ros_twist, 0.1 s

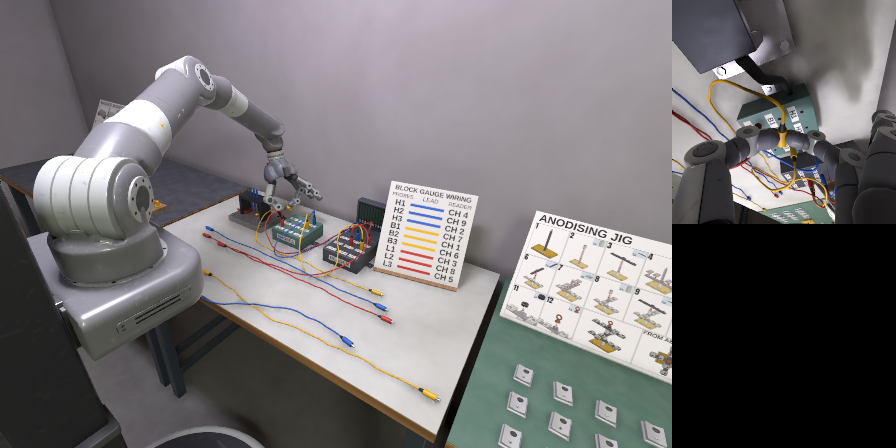R 699 256 101, 1 -28 -96, 95 -30 9, 6, tips 0 -18 158, 30 116 164, 0 11 160, -30 116 163. Camera -100 -551 667, 70 52 -49, 61 -79 4

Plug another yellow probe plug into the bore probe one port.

twist: {linear: {x: 0.000, y: 0.001, z: 0.057}, angular: {x: 0.00, y: 0.00, z: 0.00}}
gripper: {position: 0.000}
thumb: {thumb_x: 0.000, thumb_y: 0.000, thumb_z: 0.000}
index: {index_x: 0.000, index_y: 0.000, index_z: 0.000}
middle: {middle_x: 0.000, middle_y: 0.000, middle_z: 0.000}
ring: {ring_x: 0.000, ring_y: 0.000, ring_z: 0.000}
